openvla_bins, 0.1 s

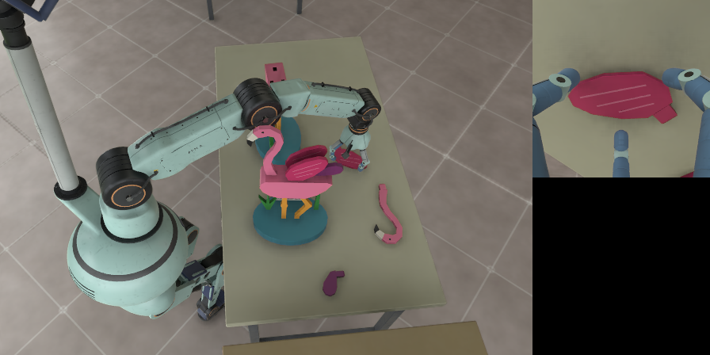R 281 -70 1436, 0 54 84, -54 -71 46, 92, tips 0 -54 147, 47 27 147, -46 27 146. Base. Camera 1201, -1 -54 -84

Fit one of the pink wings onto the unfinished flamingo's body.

128 130 131 128 128 128 165 128 128 128 128 128 128 128 128 128 128 128 128
